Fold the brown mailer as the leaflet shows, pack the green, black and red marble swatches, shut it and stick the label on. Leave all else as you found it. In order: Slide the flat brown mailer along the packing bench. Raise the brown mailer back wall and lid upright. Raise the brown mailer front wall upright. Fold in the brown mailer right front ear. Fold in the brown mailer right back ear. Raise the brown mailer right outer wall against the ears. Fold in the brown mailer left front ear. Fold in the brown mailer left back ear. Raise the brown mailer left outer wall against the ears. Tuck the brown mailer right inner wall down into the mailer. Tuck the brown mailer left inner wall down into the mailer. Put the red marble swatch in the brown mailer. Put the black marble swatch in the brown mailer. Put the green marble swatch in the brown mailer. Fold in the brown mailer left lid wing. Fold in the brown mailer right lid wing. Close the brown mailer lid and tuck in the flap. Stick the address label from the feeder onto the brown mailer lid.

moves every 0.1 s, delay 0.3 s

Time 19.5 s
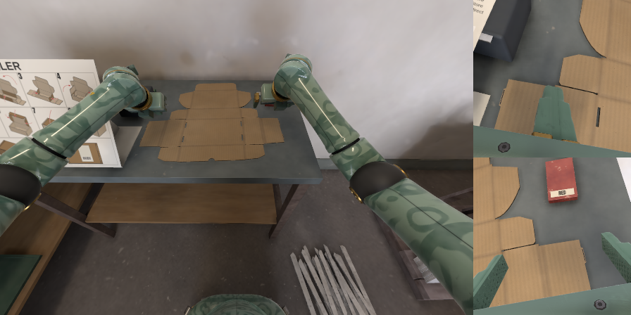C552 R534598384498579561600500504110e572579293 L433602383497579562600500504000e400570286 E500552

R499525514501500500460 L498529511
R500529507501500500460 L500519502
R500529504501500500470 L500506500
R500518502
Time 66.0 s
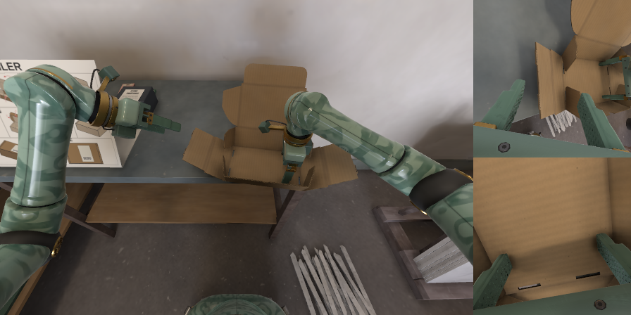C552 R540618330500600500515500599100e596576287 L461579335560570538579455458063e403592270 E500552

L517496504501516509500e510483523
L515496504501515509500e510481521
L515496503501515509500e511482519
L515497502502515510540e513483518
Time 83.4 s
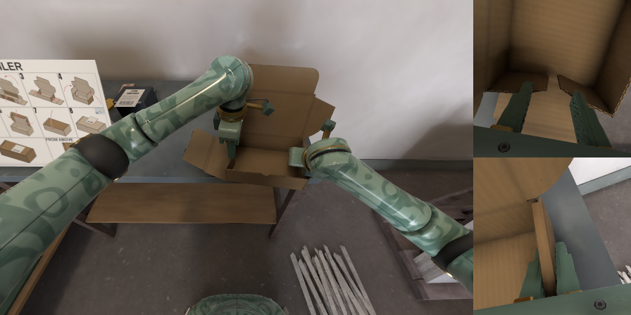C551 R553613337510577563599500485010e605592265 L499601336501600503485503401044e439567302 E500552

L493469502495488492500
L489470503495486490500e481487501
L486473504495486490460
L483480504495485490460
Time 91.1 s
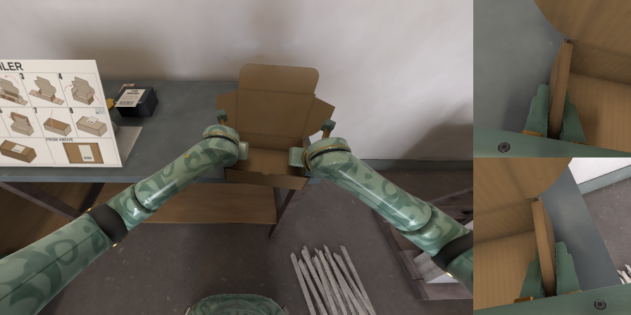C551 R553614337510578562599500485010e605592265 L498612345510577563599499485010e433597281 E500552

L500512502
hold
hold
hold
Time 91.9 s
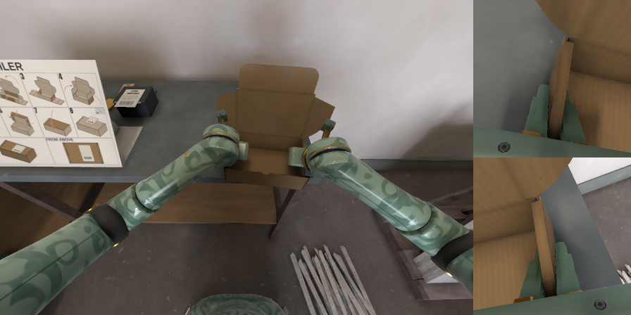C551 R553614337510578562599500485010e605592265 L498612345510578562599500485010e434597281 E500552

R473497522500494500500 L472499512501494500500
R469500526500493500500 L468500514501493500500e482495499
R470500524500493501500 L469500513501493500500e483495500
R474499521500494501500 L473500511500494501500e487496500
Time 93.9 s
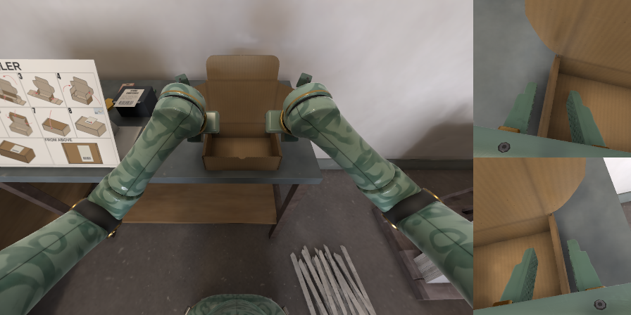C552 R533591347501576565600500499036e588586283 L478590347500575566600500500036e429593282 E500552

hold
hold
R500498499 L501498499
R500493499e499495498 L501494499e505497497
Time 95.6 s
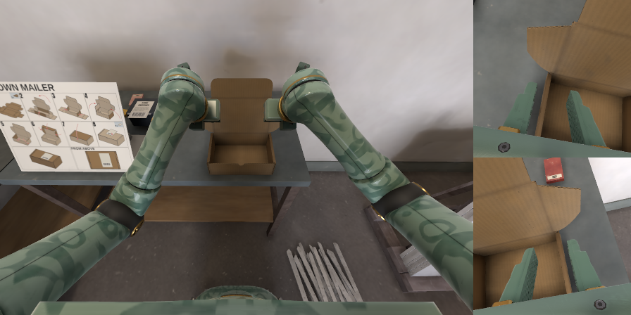C552 R534589356501576565600500499036e584585287 L478588356500575566600500499036e440595283 E500552

R500481500e497480495 L500481499e506481493
R500480500e496480496 L500480499e507480494
R500480499e496481496 L501480499e508481494
R500481499e496482496 L501481500e509481493
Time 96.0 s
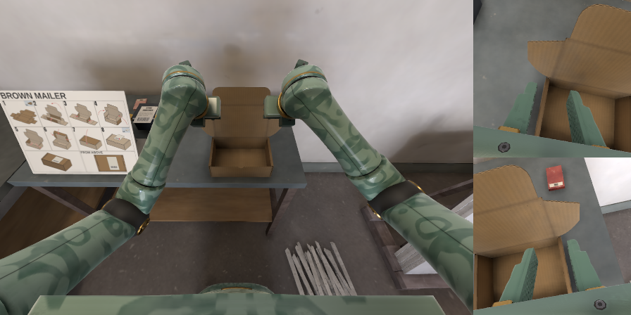C552 R534589359501576565600500499036e583587288 L478588359500575566600500499036e443596284 E500552

R500481500e495482495 L500482500e509482493
R500482500499500500500e494483495 L500482499e510482492
R500485500e494484494 L500485499e511483491
R500489500e495489493 L500490500500500500500e511486491
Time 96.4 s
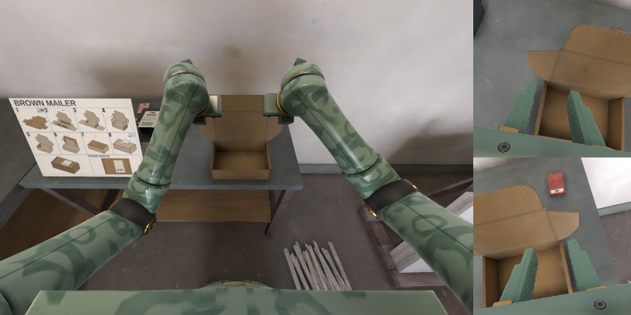C552 R534590362501576565600500499036e581587289 L478589362500575566600500499036e446596284 E500552

Re495497495 Le512494492
hold
hold
L500498500500500500500
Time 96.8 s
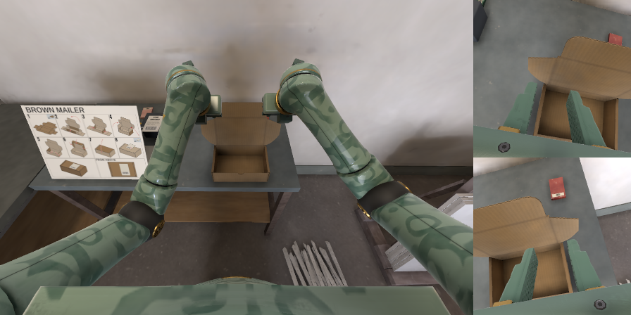C552 R534592364501576565600500499036e578589289 L478591365500575566600500499036e451598282 E500552

hold
R500498499500500500540
R512495497499502501540
R528491495497506501529
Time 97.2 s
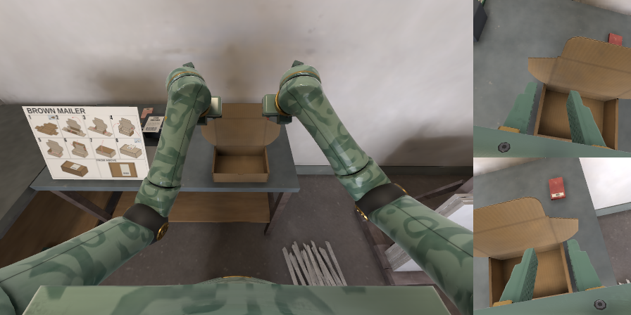C552 R534592364501576565600500499036e578590288 L478591365500576566600500499036e453598281 E500552

R537489494495508501500 L501499499
R538488493495508502500
R526492495496505501500
R511496498498502500500
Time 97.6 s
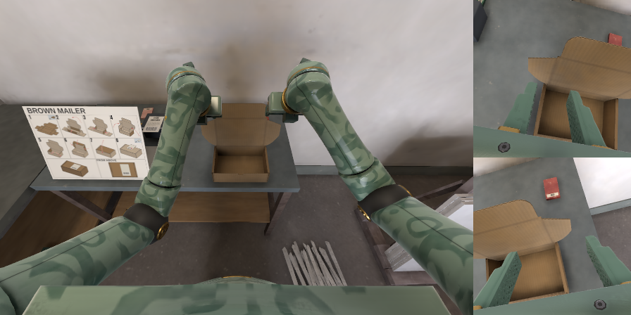C552 R542590363503578562600501494082e581589288 L478591365500576566600500499036e453598281 E500552

hold
hold
R500500499
hold
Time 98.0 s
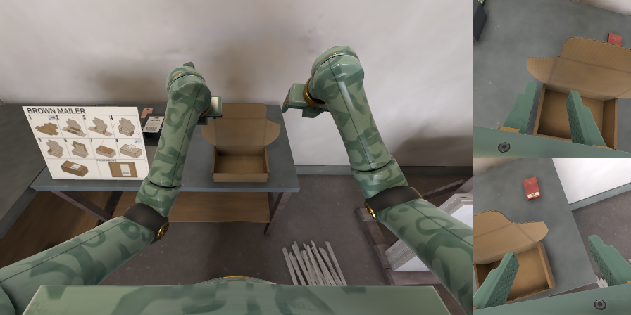C552 R551587361506581558599502487082e583589287 L478591365500576566600500499036e453598281 E500552

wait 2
B500500501
B503498507
B507495516
B511493526
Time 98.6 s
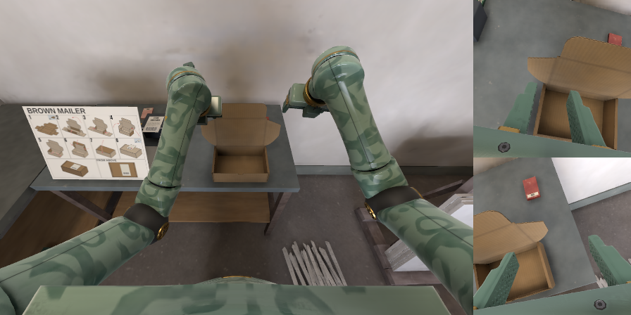C552 R551587361506581558599502487082e583589287 L478591365500576566600500499036e453598281 E500552

B515491536
B519489544
B522487551
B523485556
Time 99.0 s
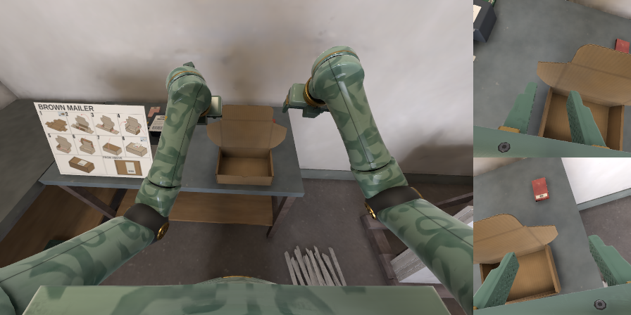C552 R551587361506581558599502487082e583589287 L478591365500575566600500499036e453598282 E500552

B525485560
B526485562
B526484562
B526484560
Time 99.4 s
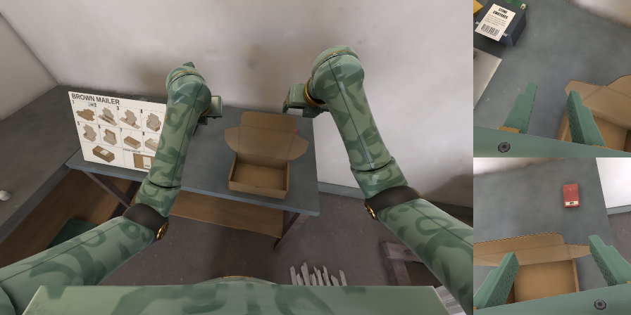C552 R551587361506581558599502487082e583589284 L478591365500576566600500499036e453598281 E500552

B525485558
B522487553
B519489546
B516490539
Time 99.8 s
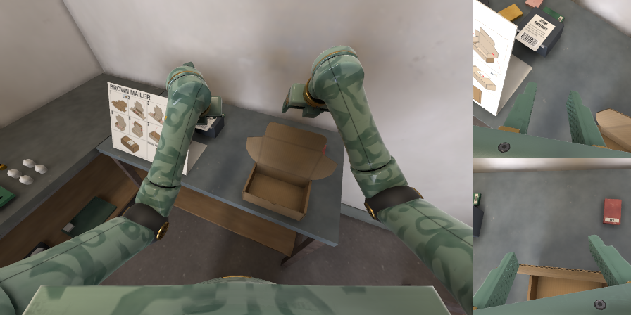C552 R551587361506581558599502487082e582589287 L478591365500576566600500499036e452598281 E500552

B513492530
B509494521
B504497510
hold
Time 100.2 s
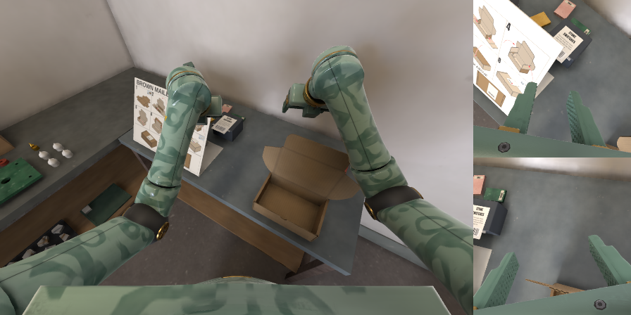C552 R551587361506581558599502487082e583589287 L478591365500576566600500499036e453598281 E500552

hold
hold
hold
hold
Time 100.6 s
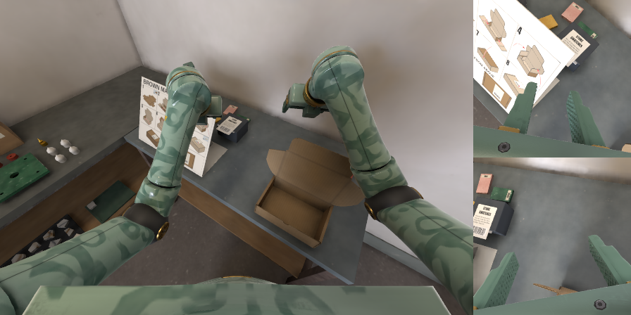C552 R551587361506581558599502487082e583589288 L478591365500575566600500499036e453598282 E500552

hold
R503502499500501500500
R517515497498504501500
R533529495496507502500
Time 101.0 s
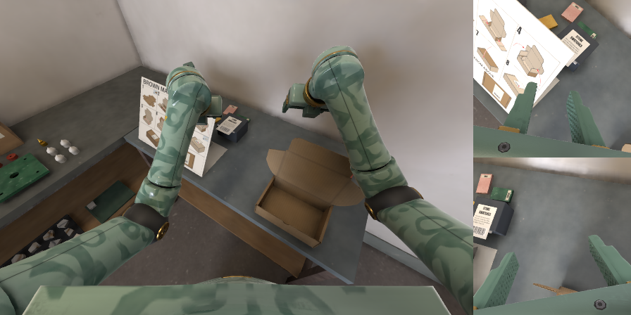C552 R551587361506581558599502487082e583589287 L478591365500576566600500499036e453598281 E500552

R542533494495508502500
R545530493495508501500
R547523493495509501500
R549516493494511502500
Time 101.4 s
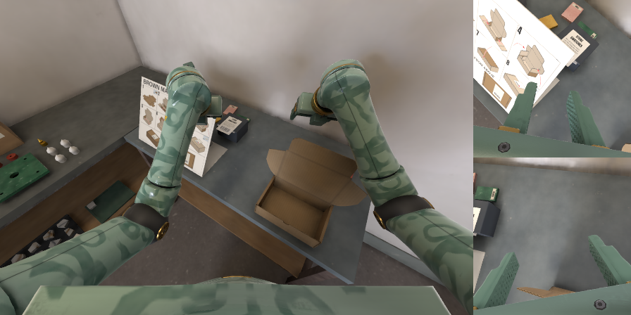C552 R563598359509584553598503479082e590592281 L478591365500576566600500499036e453598281 E500552

R550508492493512503500
R552504492492513503500
R553503491492513502500
R552505491492513502500
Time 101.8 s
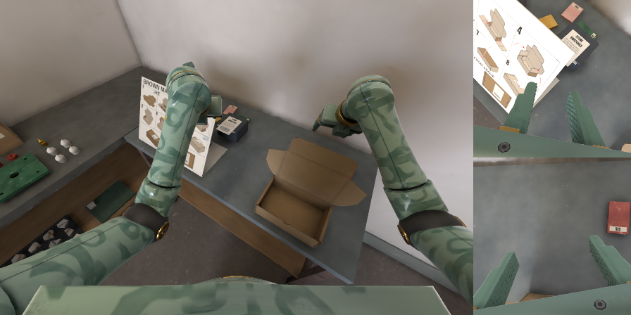C552 R582605357513588545594503465082e597593275 L478591365500576566600500499036e453598281 E500552

R548514492492513502500
R541524493494511502500
R530536495496506501500
R520545497
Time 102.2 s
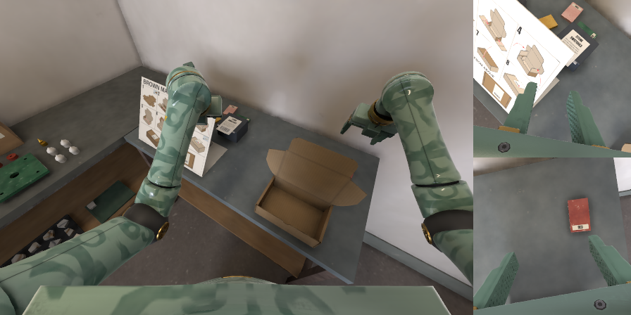C552 R607609352517594529584501445082e607588272 L478591365500575566600500499036e453598282 E500552

R509550499
R502553500501500499500
R499553500
R498549500
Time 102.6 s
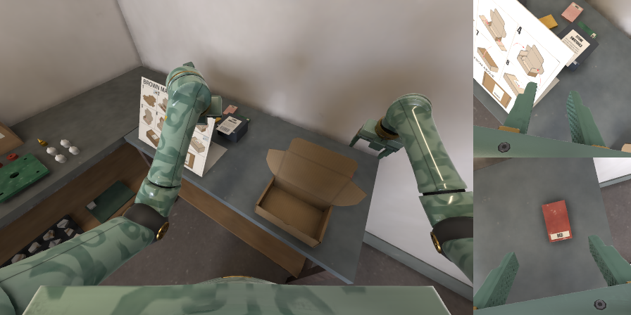C552 R617628351518595524580500440082e608591267 L478591365500576566600500499036e453598282 E500552

R498529500
R498510500
hold
hold
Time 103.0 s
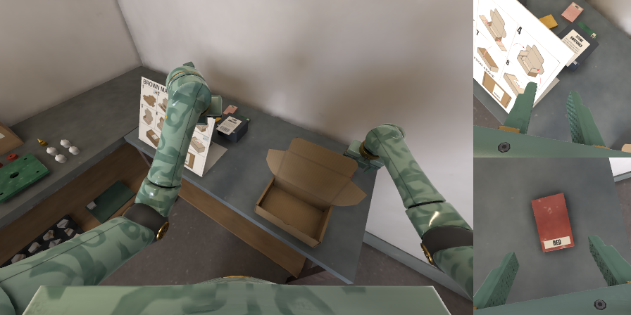C552 R618647351518595524580500440082e605594266 L478591365500576566600500499036e453598281 E500552

hold
hold
R499499500
hold
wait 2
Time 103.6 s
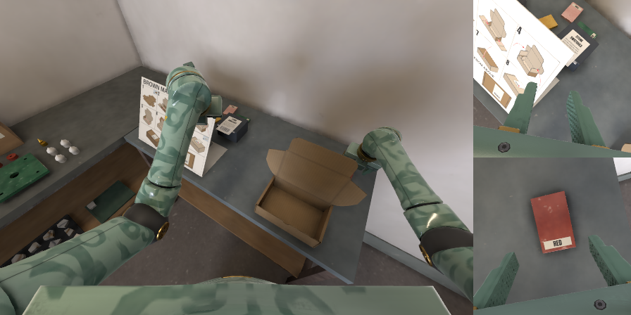C552 R617647351518595525580500440082e604595265 L478591365500576566600500499036e453598282 E500552

R508513509
R516527517
R515535515
R509536509
R504524503
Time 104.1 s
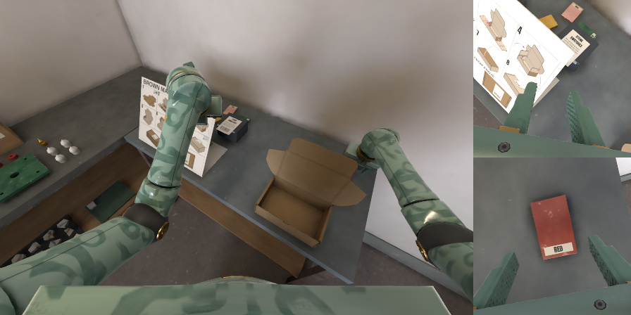C552 R619652354518595525580500440082e604594268 L478591365500575566600500500036e453598282 E500552

R501511500
hold
hold
hold
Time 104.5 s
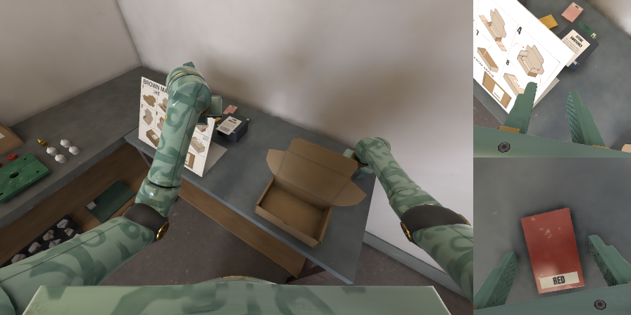C552 R623664357518595524580500440082e598592276 L478591365500576566600500500036e453598281 E500552

R500500499500500500460
R500500499500500500460
R500499500500500500460
R500499500500500500490
R500499500500500500490
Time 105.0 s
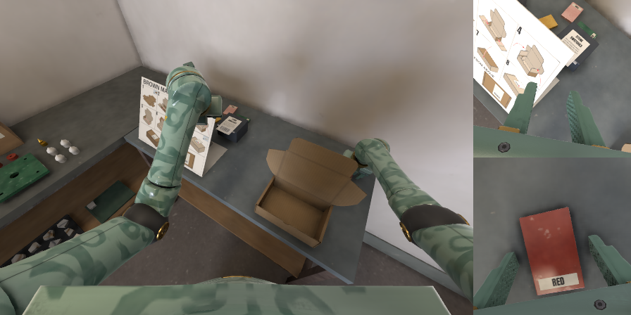C552 R623665357518595525580500441071e598592276 L478591365500576566600500499036e453598281 E500552

R500499500500500500490
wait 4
R499477499
R499455498
R502449492
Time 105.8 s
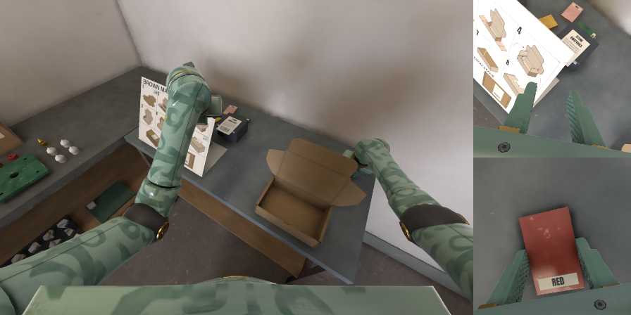C552 R623665357518595525580500440055e598592276 L478591365500576566600500499036e453598281 E500552

R503452484
R505461471
R507472460
R507478453
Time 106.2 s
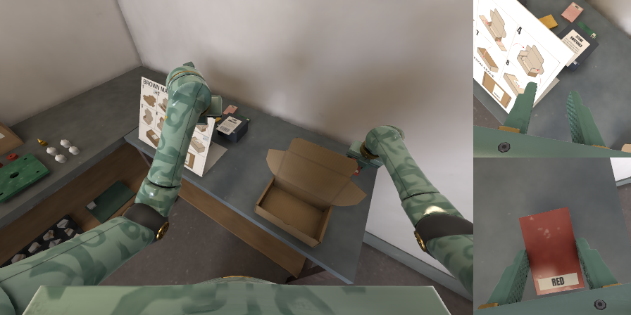C552 R623647355518595525580500441055e603592271 L478591365500576566600500499036e453598281 E500552

R508480451500499500500e527494454
R508481451
R506483451
R501487449
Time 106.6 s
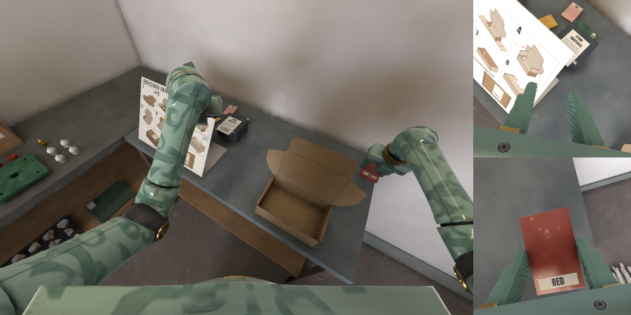C552 R625635337518595526581500441055e613593254 L478591365500576566600500499036e453598282 E500552

R496492448499499500500e508492452
R488500450e498499453
R481508453e491504455
R477513456e485506457
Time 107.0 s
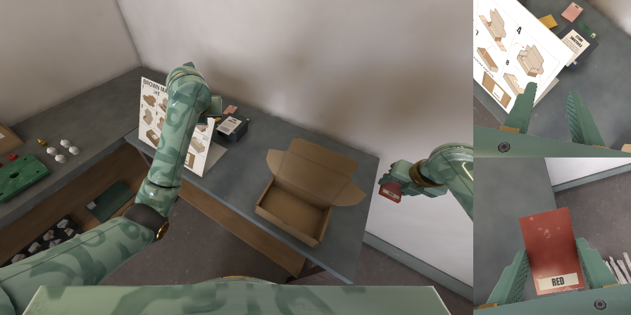C552 R626628313518595526582500442055e623588227 L478591365500576566600500499036e453598282 E500552

R474515458e480507459
R470516461
R465516467
R458512483499499500500
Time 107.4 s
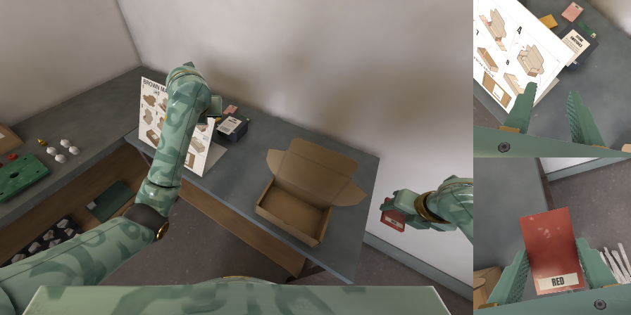C552 R618633295518595526582500442055e619590213 L478591365500576566600500499036e453598281 E500552

R453508500
R452504514500499501500e480526523
R454501522e475530533
R454499525500499501500e471530538
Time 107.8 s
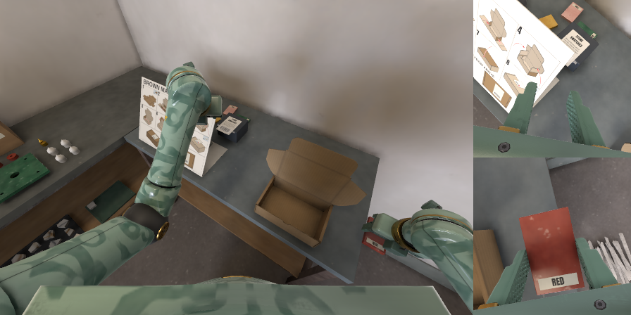C552 R599639285519595525582499443055e608596203 L478591365500575566600500500036e453598282 E500552

R455499526
R455499527500499500500
R455499527
R455501526501499501500
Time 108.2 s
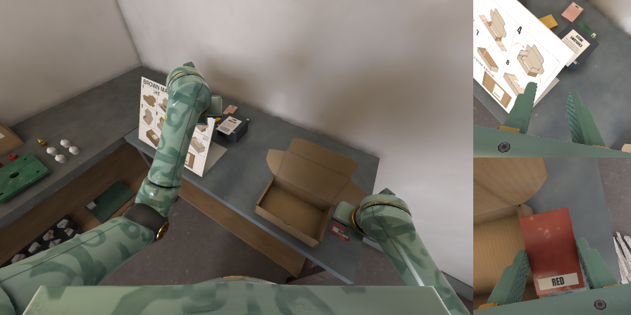C552 R581640295518595525583500444055e598606214 L478591365500576566600500500036e453598282 E500552

R457505524501498501500
R466519519e488502523
R476534514e505498516
R488545507e515496508
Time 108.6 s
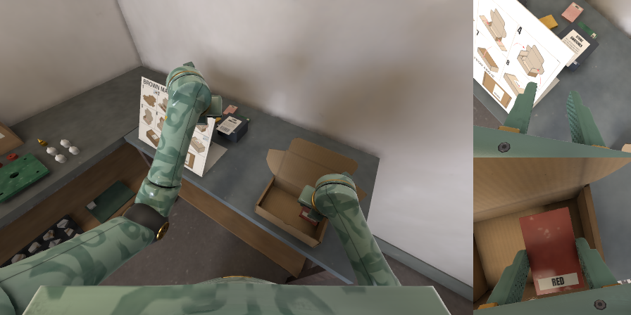C552 R559641308517595526583500445055e578615233 L478591365500576566600500500036e453598281 E500552

R498546501e518495502
R502533498e513496500
R502517498500500500500e506498499
R501508498e502500500
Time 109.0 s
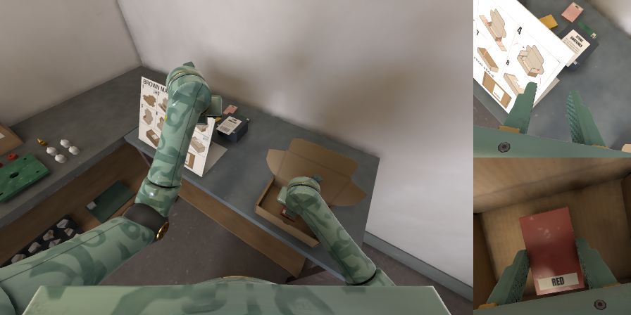C552 R552659312517595526584500445055e582614238 L478591365500576566600500500036e453598281 E500552

R501504499500500500521
R501502500
hold
hold
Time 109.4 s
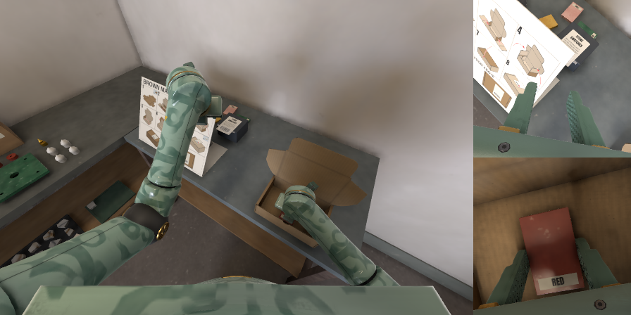C552 R552664312517595526584500445069e583614238 L478591365500576566600500499036e453598282 E500552

R500500499
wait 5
R501500499
hold
hold
hold
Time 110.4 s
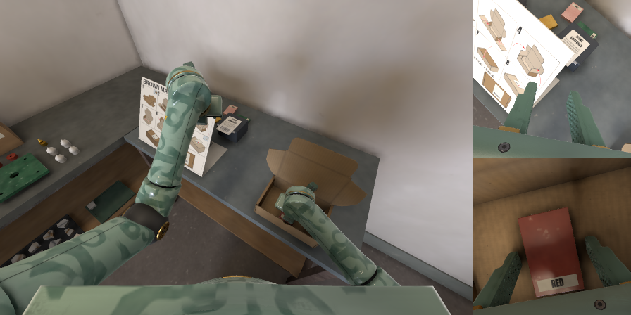C552 R553664312517595526584500445075e583614238 L478591365500576566600500499036e453598282 E500552

Le490498504
L500499500e473494511
L498498501e461488516
Le457483518
L499499500500500500500e458478518
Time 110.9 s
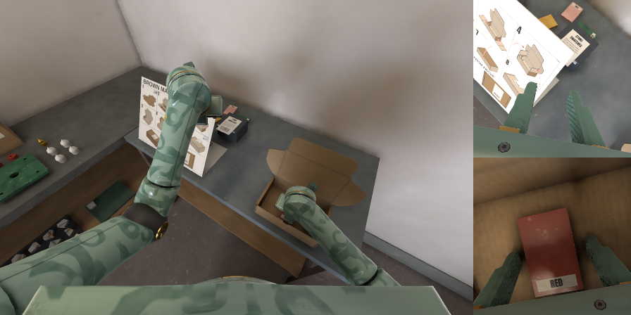C552 R553665312517595526584500445075e583614238 L478591365500575566600500499036e447597284 E500552

Le459473518
L499498500500500499500e462468518
Le465463517
L500498500500500500500e470460516
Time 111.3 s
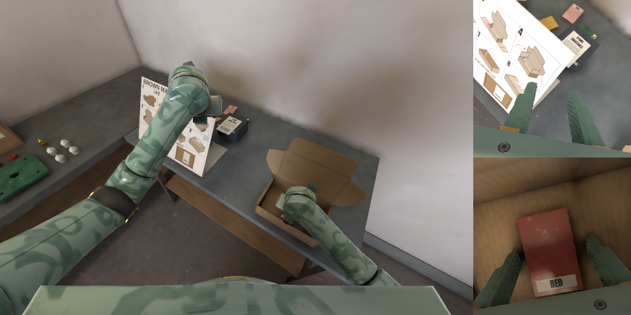C552 R553665312517595526584500445076e584614238 L478591365500575566600501499036e434591290 E500552

L500498500e475457515
L500498501500500499500e478456512
Le484455510
L500498500500500500500e489455509
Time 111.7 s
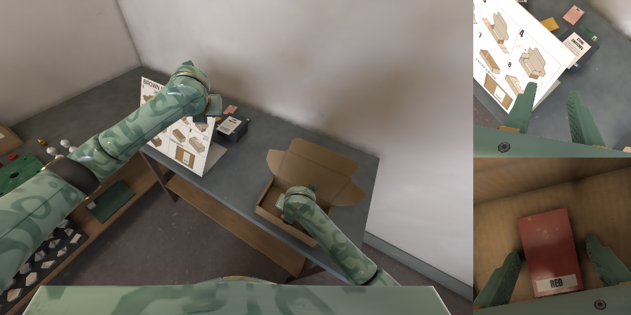C552 R553665312517595526584500445075e584614238 L478591365500575566600501499036e416570299 E500552

L500498500500500500500e493454508
L500498500e497454506
Le501455504
L499499500500500500500e502470502
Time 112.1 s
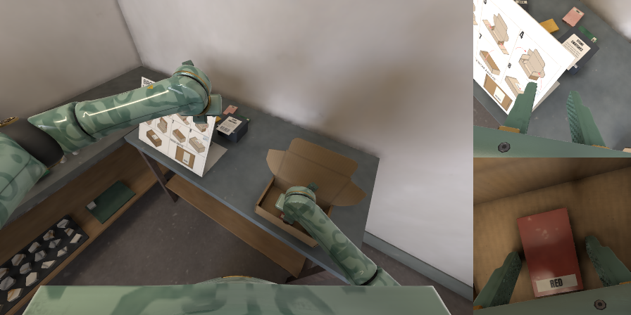C552 R553665312517595526584500445075e584614238 L478591365500575566600500500036e412556302 E500552

L500499500
hold
hold
hold
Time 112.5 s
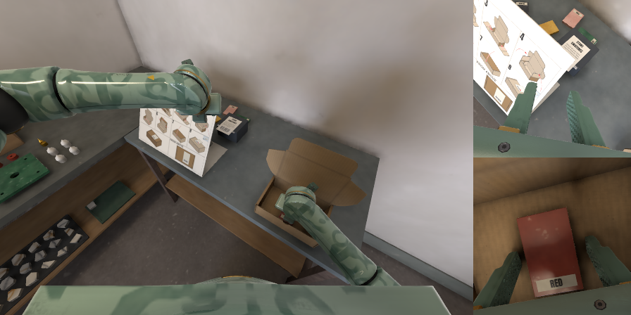C552 R553665312517595526584500445075e583614238 L478591365500575566600500500036e411538304 E500552

R500479500 L480499490498493497540
R500458500 L460498480495486495540
R498452498501500500500 L453497476495484494540
R499456498503498499500e486504499 L453498476495484494510
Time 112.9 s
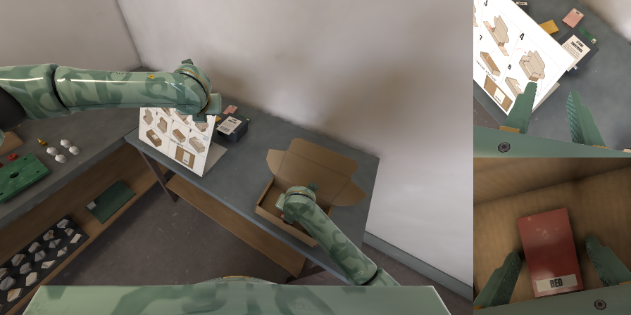C552 R553664311517595526584500445076e583614238 L477591364500576565600500501036e411538304 E500552

R500465498506494497500e500501499 L454498477494484494500
R499474498509491495500e513497497 L455498477494484494500
R498478496511490494500 L455498476494484494500
R497480495512490494500 L454498476494484495500
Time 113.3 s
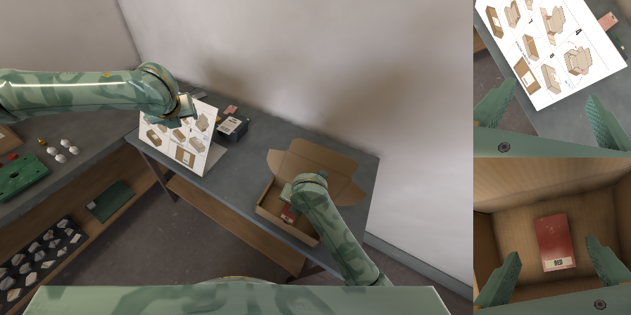C552 R553642311517593531586501449076e579615236 L455590353492582557596490528082e394535294 E500552

R497481495512490494500 L454498476494483495500
R498483496511490495500 L454499476494483494500
R499490497506494497500 L454498476494484494500
R499497498502498499500 L454497476494484494500
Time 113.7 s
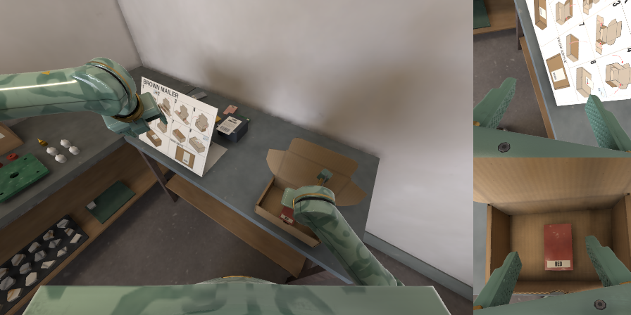C552 R551633309519584550593500463076e588613234 L435589343486587547585486551082e381534281 E500552

L455498476494484494500
L455498476494484495500
L455498476495484495500
L455498475495484494500
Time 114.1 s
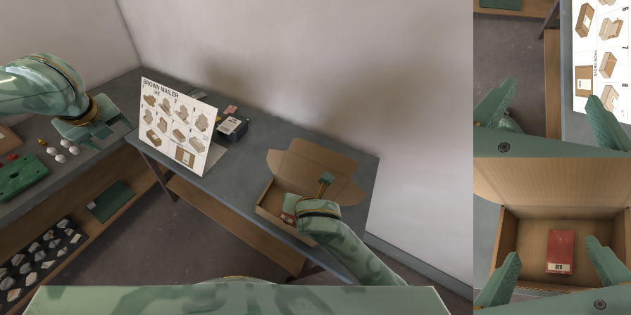C552 R551631309518581556595500469076e592611233 L415589333485592536568484571082e370535265 E500552

L456498475494484494500
L456497476494484494500
L456497477494484495500
L457498477494484495500
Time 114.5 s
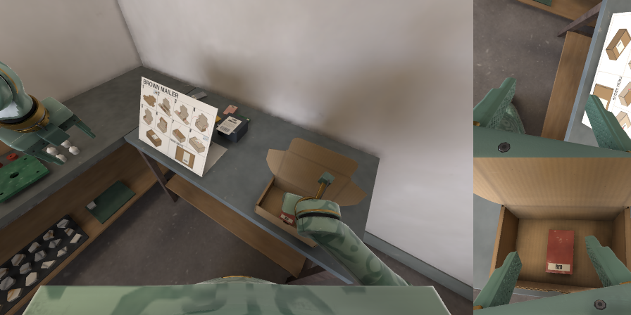C552 R551631309518581556595500469076e592611233 L395588322486596524547485587082e364537248 E500552

L457498476495484494500
L457497476495484494500
L458497476494484495500
L458497477494484495500e500504488
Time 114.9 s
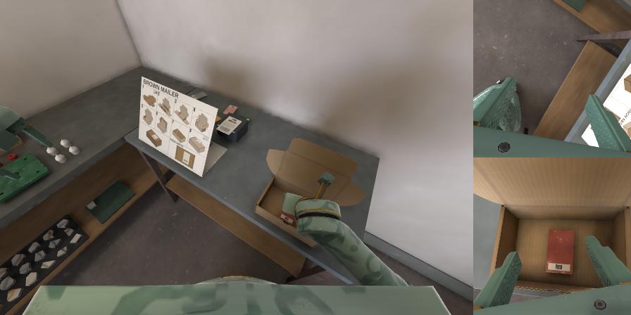C552 R551631309518581556595500469076e592611233 L375587312490599513523489597082e363539235 E500552

Re502499502 L457498477494484494500e500505491
L461497479495486495500
L476498487497491497500
R501500500 L493500495
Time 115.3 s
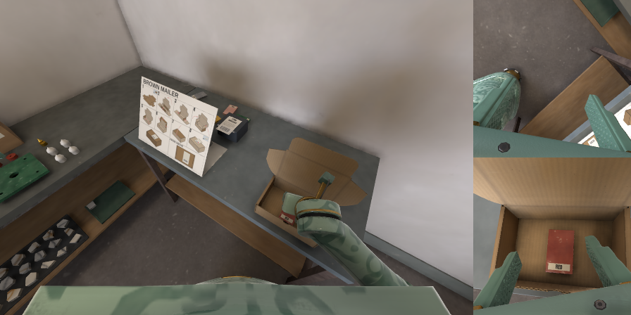C552 R551631308518581556595500469076e591611233 L359585303497600504501496600082e363539230 E500552

hold
hold
hold
hold
